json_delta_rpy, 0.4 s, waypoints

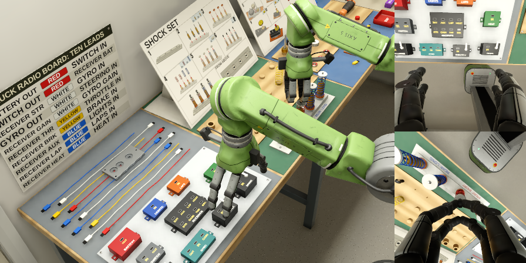R 535 -69 114, 0 0 -100, -64 77 0, 1, tips 18 -8 146, 18 8 146, -18 5 145, -18 -5 145. L 471 311 152, 0 0 -100, 0 -100 0, 126, tips 18 74 147, 18 -74 147, -18 -74 147, -18 74 147. Base. Camera 117 815 910, 49 -54 -69, -79 -61 -8

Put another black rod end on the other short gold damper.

{"right": {"position": {"x": 3.1, "y": -15.8, "z": -0.7}, "rotation": {"roll": 0.1, "pitch": -0.2, "yaw": -53.9}, "thumb": {"thumb_x": 0.1, "thumb_y": 21.3, "thumb_z": -12.0}, "index": {"index_x": 0.0, "index_y": -30.0, "index_z": -18.1}, "middle": {"middle_x": 0.0, "middle_y": -27.3, "middle_z": -18.2}, "ring": {"ring_x": 0.0, "ring_y": 27.7, "ring_z": -18.6}}, "left": {"position": {"x": 0.1, "y": -0.2, "z": 0.0}}}
